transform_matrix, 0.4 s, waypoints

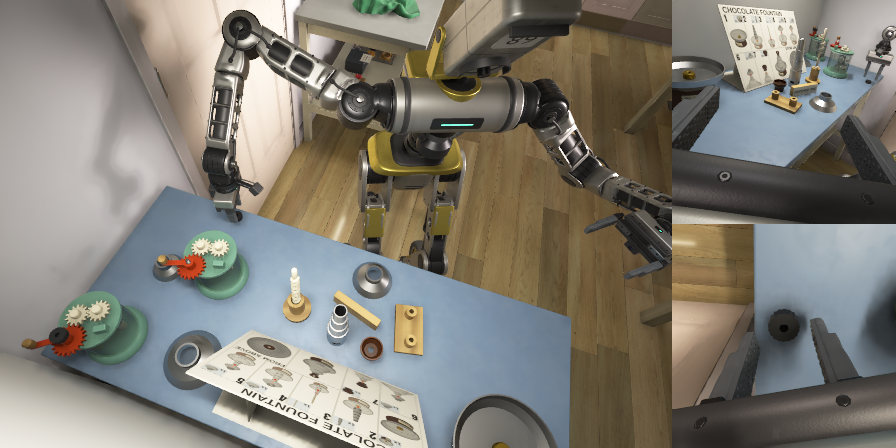R 132 -549 44, 0 0 -100, 100 -10 0, 47. L 393 307 236, 27 -96 -7, -96 -26 -8, 110. Base. Camera 721 -334 926, -52 6 -85, 6 100 4
right matrix: 0.097 0.995 -0.001 0.132 0.995 -0.097 -0.002 -0.549 -0.002 -0.001 -1.000 0.044; gripper: 0.047
left matrix: -0.059 -0.961 0.268 0.393 -0.089 -0.263 -0.961 0.307 0.994 -0.080 -0.070 0.236; gripper: 0.110
base: 0.000 0.000 0.000

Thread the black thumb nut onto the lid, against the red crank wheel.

right matrix: 0.098 0.995 -0.001 0.131 0.995 -0.098 -0.001 -0.550 -0.001 -0.001 -1.000 0.017
